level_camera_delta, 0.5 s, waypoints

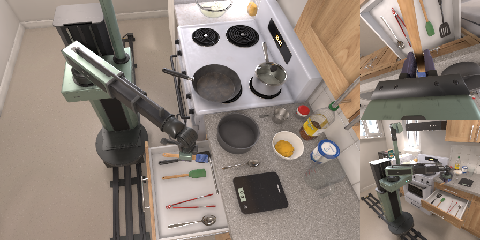R 31 1018 429, 0 100 0, 10 0 100, 21. Camera 1423, 0 85 52, 100 0 0

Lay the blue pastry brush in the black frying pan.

R569493677500500499479
